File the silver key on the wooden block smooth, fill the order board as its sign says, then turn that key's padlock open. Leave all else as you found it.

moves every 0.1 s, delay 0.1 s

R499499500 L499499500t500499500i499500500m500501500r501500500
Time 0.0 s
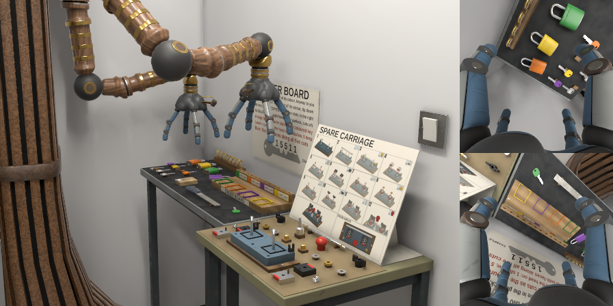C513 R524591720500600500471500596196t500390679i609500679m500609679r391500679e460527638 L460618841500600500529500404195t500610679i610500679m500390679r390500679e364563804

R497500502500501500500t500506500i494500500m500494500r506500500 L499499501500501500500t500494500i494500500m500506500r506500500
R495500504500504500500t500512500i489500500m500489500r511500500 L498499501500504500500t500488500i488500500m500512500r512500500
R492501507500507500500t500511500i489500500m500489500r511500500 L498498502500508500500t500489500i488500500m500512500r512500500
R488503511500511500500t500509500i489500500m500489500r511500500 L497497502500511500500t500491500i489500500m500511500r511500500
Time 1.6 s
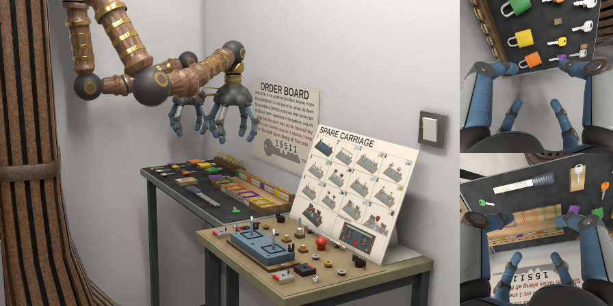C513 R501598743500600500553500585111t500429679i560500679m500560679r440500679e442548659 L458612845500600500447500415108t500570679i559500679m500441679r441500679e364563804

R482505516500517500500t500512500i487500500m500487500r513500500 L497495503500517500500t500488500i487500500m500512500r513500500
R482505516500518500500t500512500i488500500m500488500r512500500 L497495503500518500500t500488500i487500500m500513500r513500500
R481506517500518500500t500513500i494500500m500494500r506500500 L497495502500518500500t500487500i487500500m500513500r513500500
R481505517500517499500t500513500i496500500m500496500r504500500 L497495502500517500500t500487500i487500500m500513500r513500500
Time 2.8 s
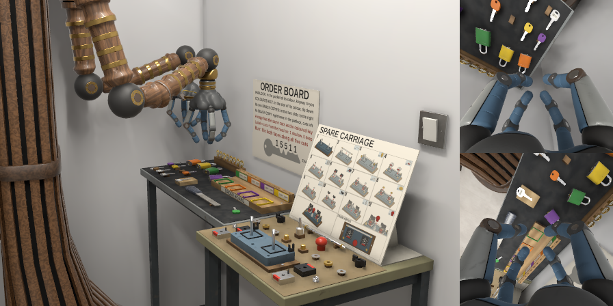C513 R479606764500600500598500521060t500458678i538500677m500538677r462500677e422559681 L455606848501600500402500479032t500530676i521500675m500479675r479500675e364563805

R482505516500517500500 L497495502500517501500t500490496i490500494m500510494r510500494
R482505516500517500500 L497495502500518500500t500500501i505500502m500495502r495500502
R482505515501518499500 L497495502501518499500t500503503
R482505516501518499500 L497495502501517500500i512500506r488500506
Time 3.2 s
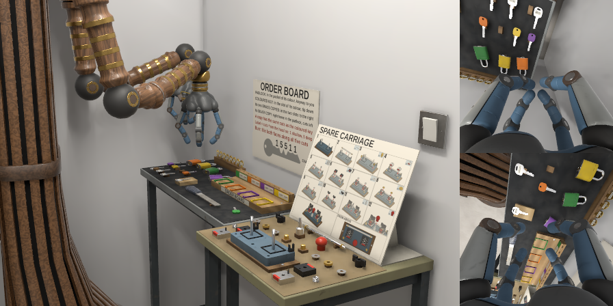C513 R472608772499600499600501495070t500455679i544500679m500544679r456500679e417560686 L454605850500600499400500506025t500525676i520500675m500480675r480500675e365563805

R482505516500517499500 L497494502500517500500
R482505516500517500500 L498494502500518500500
R483505514501517500500 L498495502500517500500
R485504513501515500500 L498496501500515500500
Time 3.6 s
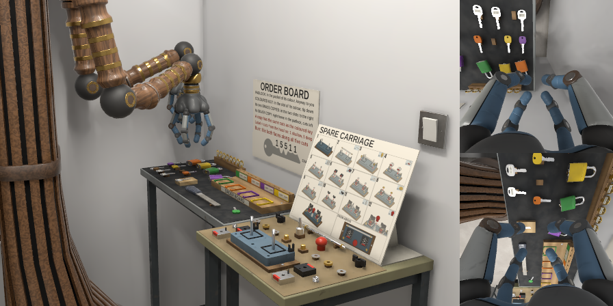C513 R464611779500600499595500468070t500455679i544500679m500544679r456500679e414561690 L454603851500600500405500532037t500529679i528500679m500472679r472500679e365563805

R488503510501511500500 L498496501500511500500
R492501506500507500500 L498497500500508500500
R496501502500504500500 L499498499
R498500500
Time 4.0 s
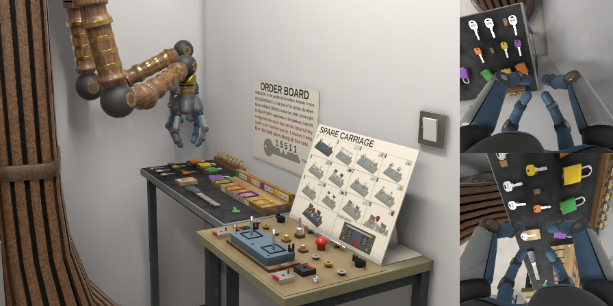C513 R460612783500600499588500453070t500455679i544500679m500544679r456500679e414561692 L453601852500600499412500547037t500529679i528500679m500472679r472500679e365563805

hold
R499499499
hold
L499499499500501500500
hold
